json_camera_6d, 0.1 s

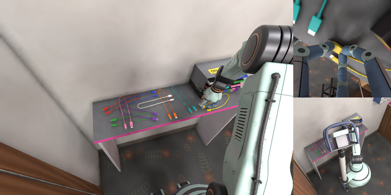R 361 48 814, -3 62 79, 88 -35 31, 10, tips 0 -25 145, 5 4 145, -6 5 145. Base. Head -15 50. Camera 1524, 0 -64 -77
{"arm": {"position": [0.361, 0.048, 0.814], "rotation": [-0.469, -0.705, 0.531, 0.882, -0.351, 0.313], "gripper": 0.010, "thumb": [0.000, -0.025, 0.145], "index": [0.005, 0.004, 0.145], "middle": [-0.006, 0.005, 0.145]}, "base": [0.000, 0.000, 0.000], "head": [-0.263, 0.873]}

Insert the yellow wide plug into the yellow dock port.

{"arm": {"position": [0.360, 0.047, 0.812], "rotation": [-0.470, -0.705, 0.532, 0.882, -0.356, 0.309], "gripper": 0.017, "thumb": [0.000, -0.030, 0.143], "index": [-0.005, -0.010, 0.134], "middle": [0.004, -0.011, 0.134]}, "base": [0.000, 0.000, 0.000], "head": [-0.264, 0.873]}
